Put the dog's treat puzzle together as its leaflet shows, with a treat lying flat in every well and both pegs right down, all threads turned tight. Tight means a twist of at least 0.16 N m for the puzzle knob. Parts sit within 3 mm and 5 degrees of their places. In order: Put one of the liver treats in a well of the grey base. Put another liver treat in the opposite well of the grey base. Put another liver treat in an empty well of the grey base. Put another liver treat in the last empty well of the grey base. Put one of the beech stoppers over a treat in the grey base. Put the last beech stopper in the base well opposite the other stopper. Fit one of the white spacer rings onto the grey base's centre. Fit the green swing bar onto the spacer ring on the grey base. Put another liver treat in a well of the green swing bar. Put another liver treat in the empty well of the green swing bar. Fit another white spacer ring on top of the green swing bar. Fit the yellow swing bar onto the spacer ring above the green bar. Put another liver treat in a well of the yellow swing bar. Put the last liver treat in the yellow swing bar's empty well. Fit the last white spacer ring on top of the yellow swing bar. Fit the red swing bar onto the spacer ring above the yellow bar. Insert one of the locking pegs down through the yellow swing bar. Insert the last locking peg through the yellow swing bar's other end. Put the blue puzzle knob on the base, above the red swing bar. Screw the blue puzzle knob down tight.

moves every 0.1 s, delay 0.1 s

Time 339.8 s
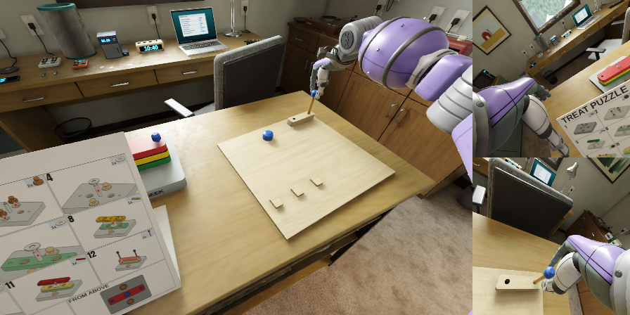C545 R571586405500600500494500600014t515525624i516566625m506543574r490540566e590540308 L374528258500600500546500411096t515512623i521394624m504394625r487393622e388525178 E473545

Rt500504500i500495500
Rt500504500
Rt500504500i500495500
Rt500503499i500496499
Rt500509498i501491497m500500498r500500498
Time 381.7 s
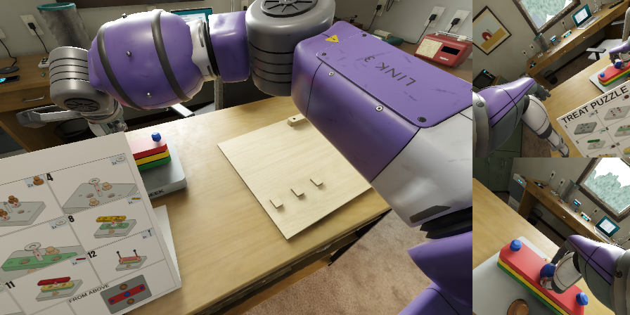C545 R430585337500600500450500587015t519526624i515568625m506545563r490543556e518524314 L374528259500600500546500411096t515512623i521394624m504394625r487393622e388526178 E473545

hold
Rt498517495i503480494
Rt500504499i501495499
Rt500499500i500501500
Rt500499500i500501500
R500500500t500499500i500501500
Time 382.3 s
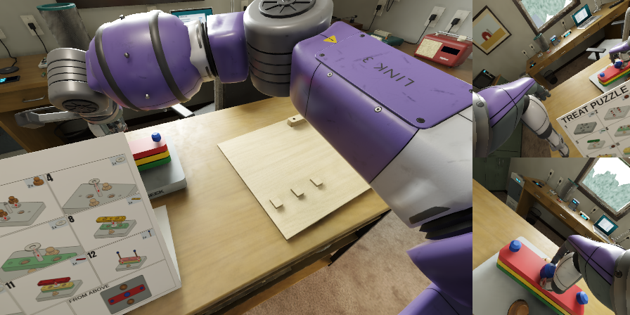C545 R430585337500600500450500587019t519524624i514571626m506545563r490543556e518523314 L374528258500600500546500411096t515512623i521394624m504394625r487393622e388525178 E473545

Rt500498500i500502500
Rt499493500i500506500m500499503r500499502
Rt497493500m500500506r500499505
Rt497496500i501503500m500500506r500499505
Rt497499500m500500506r500499505
Rm500500505r500499505
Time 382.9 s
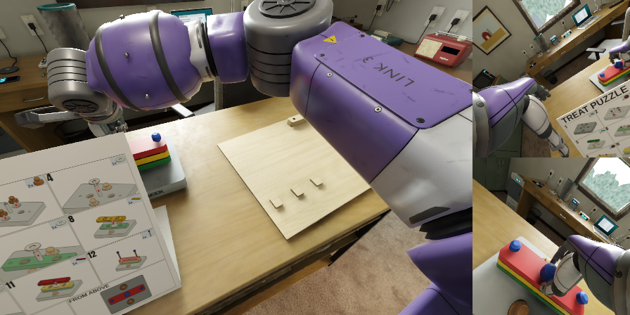C545 R430585337500600500450500587027t516518624i515576626m506544570r490542561e518524314 L374528258500600500546500411096t515512623i521394624m504394625r487393622e388525178 E473545

Rm500499504r500498504
Rm500500503r500499503
hold
hold
R500500500500480499500
R500500500499460499500
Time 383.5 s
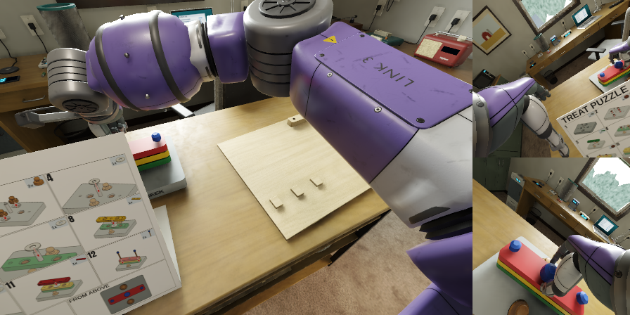C545 R430585336500600500447500585027t515518624i515576626m506544574r490540566e520524315 L374528258500600500546500411096t515512623i521394624m504394625r487393622e388525178 E473545

R501500501499454500500
R501500501500457501500
R500500500500458501500
R500500500499459501500
R500500501499459501500
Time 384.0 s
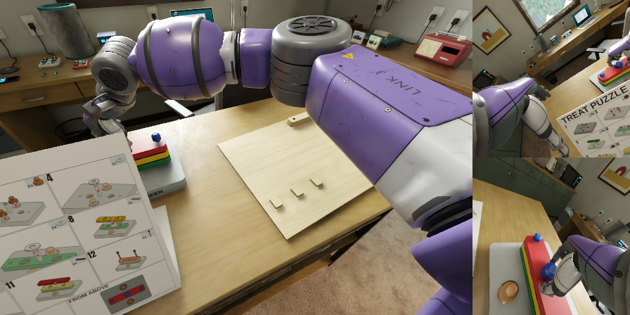C545 R430585336501600500402501520027t515518624i515576626m506544574r490540566e526534318 L374528258500600500546500411096t515512623i521394624m504394625r487393622e388526178 E473545

R500500501500457500500
R500501500500458500500
R499501499500474500500
R500500499500490500500
hold
